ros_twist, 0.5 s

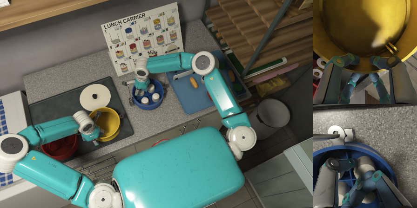R 513 -32 47, 3 10 -99, 67 -74 -6, 37, tips 0 -25 122, -17 0 78, 0 25 126, 11 0 102. L 348 263 51, 0 -1 -100, 2 -100 1, 28, tips 0 21 123, 21 0 122, 0 -21 123, -20 0 123. Base. Camera -93 126 1156, 40 -17 -90, -38 -93 0

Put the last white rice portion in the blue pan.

right_twist: {linear: {x: -0.001, y: -0.002, z: -0.010}, angular: {x: 0.00, y: 0.00, z: 0.00}}
right_gripper: {position: 0.023}
right_thumb: {thumb_x: 0.000, thumb_y: 0.000, thumb_z: 0.000}
right_index: {index_x: 0.000, index_y: 0.000, index_z: 0.000}
right_middle: {middle_x: 0.000, middle_y: 0.000, middle_z: 0.000}
right_ring: {ring_x: 0.000, ring_y: 0.000, ring_z: 0.000}
left_twist: {linear: {x: 0.000, y: 0.000, z: -0.009}, angular: {x: 0.00, y: 0.00, z: 0.00}}
left_gripper: {position: 0.028}
left_thumb: {thumb_x: 0.000, thumb_y: 0.000, thumb_z: 0.000}
left_index: {index_x: 0.000, index_y: 0.000, index_z: 0.000}
left_middle: {middle_x: 0.000, middle_y: 0.000, middle_z: 0.000}
left_ring: {ring_x: 0.000, ring_y: 0.000, ring_z: 0.000}
cmd_vel: {linear: {x: 0.000, y: 0.000}, angular: {z: 0.000}}
